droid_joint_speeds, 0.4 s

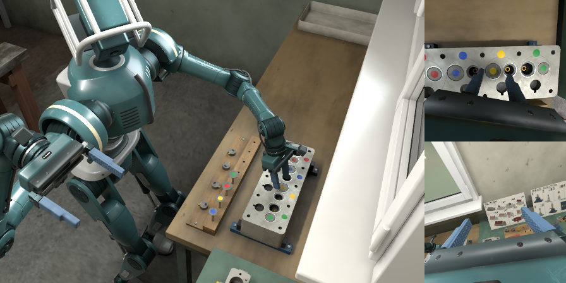R joints 15 80 58 121 -98 92 25, 345 -451 588, 96 -5 -27, -6 -100 -2, 110. L joints 65 23 -64 83 -126 86 36, 581 96 141, 31 -9 -95, -26 -97 1, 48. Torso joints 430. Base. Camera 688 -745 1142, -28 64 -71, 91 42 2

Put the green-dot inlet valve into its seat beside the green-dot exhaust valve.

[0.00, 0.00, 0.00, 0.00, 0.00, 0.00, 0.00, 0.00, -0.20, 0.34, -0.02, 0.98, -0.02, 0.22, 0.41, 0.56, 0.000, 0.000, 0.000, 0.000]
